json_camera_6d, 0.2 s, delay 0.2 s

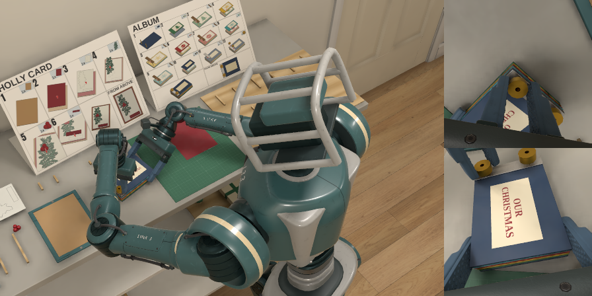R -253 64 1869, -56 83 6, -73 -52 44, 95. L -302 116 1783, -1 66 75, -97 -18 14, 23. Base. Camera 2287, 1 -66 -75
{"right": {"position": [-0.253, 0.064, 1.869], "rotation": [-0.397, -0.206, -0.895, -0.730, -0.520, 0.443], "gripper": 0.095}, "left": {"position": [-0.302, 0.116, 1.783], "rotation": [-0.226, 0.731, -0.644, -0.974, -0.177, 0.141], "gripper": 0.023}, "base": [0.000, 0.000, 0.000]}

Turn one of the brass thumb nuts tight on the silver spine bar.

{"right": {"position": [-0.253, 0.064, 1.869], "rotation": [-0.396, -0.205, -0.895, -0.731, -0.520, 0.442], "gripper": 0.085}, "left": {"position": [-0.301, 0.116, 1.783], "rotation": [-0.423, 0.679, -0.600, -0.906, -0.325, 0.272], "gripper": 0.010}, "base": [0.000, 0.000, 0.000]}
